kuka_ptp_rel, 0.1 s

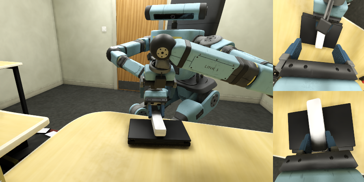R joints 81 -17 -102 78 -131 48 -127, 471 356 69, 34 60 -72, 87 -50 0, 42. L joints 61 66 -51 106 103 -103 -80, 518 402 195, -17 -30 -94, -87 50 0, 94. Torso joints 79. Camera 865 817 387, -50 -80 -33, -85 53 3

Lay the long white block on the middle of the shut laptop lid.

R: PTP_REL {A1 -0.30, A2 -0.04, A3 -0.27, A4 -0.19, A5 -0.29, A6 -0.23, A7 0.12}
R: GRIP(31.8)
